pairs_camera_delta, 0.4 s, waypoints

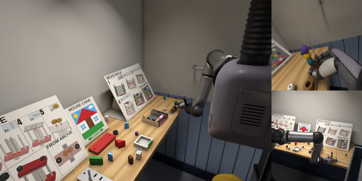R 274 99 1078, -70 15 70, 64 -29 71, 13, tips 12 21 104, 13 57 106, 5 36 62, -8 34 55. Base. Camera 522, -2 -93 -36

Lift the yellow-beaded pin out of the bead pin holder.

position x=+0 y=+0 z=+0 grip=-11 thumb thumb_x=+0 thumb_y=+6 thumb_z=+0 index index_x=+1 index_y=-10 index_z=+0 middle middle_x=+0 middle_y=+0 middle_z=+0 ring ring_x=+0 ring_y=+0 ring_z=-1 | base forward=+0 left=+0 turn_left=+0.0
